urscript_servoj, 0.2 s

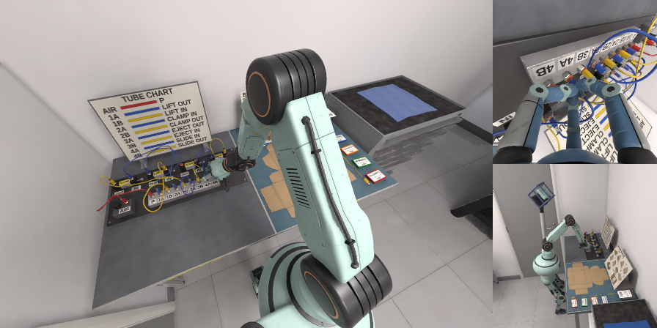R joints -8 38 121 112 37 -160, 489 213 70, 36 63 -69, 33 61 72, 0, tips 0 -3 139, 10 3 143, -10 2 143. Torso joints 315. Base. Head -20 53. Camera 38 184 709, 56 -21 -80, -34 -94 0
servoj([-0.1363, 0.6571, 2.1201, 1.9492, 0.6515, -2.7878])
rq_move(255)
set_thumb([0.000, -0.003, 0.139])
set_index([0.010, 0.003, 0.143])
set_middle([-0.010, 0.002, 0.143])
set_torso([0.315])
set_base([0.000, 0.000, 0.0000])
set_head([-0.3503, 0.9262])

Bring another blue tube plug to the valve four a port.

servoj([-0.1428, 0.6505, 2.1127, 1.9223, 0.6288, -2.7504])
rq_move(251)
set_thumb([0.000, -0.002, 0.138])
set_index([-0.006, -0.004, 0.132])
set_middle([0.007, -0.004, 0.132])
